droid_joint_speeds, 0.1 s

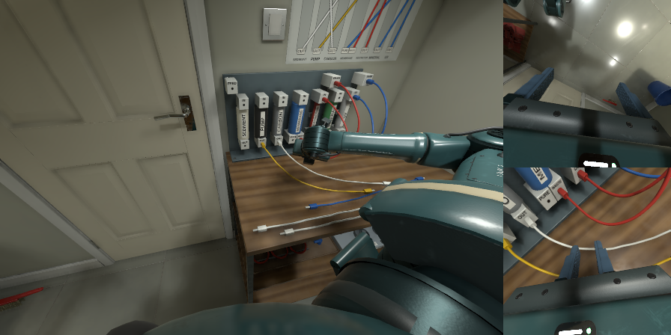R joints 88 91 -97 123 -142 82 94, 416 -519 108, 44 -59 -68, -81 -58 -1, 26. L joints 149 89 -124 125 -74 110 -142, 301 378 210, 0 -1 -100, 1 100 -1, 110. Torso joints 320. Base. Head -34 38. Camera 101 -48 460, 65 -44 -61, -56 -83 0

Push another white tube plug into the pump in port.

[0.05, 0.40, 0.05, 0.21, 0.09, 0.40, 0.31, 0.76, 0.06, -0.07, 0.06, -0.06, 0.10, 0.07, 0.01, 0.00, -0.043, 0.000, 0.000, 0.00, 0.00, 0.00]
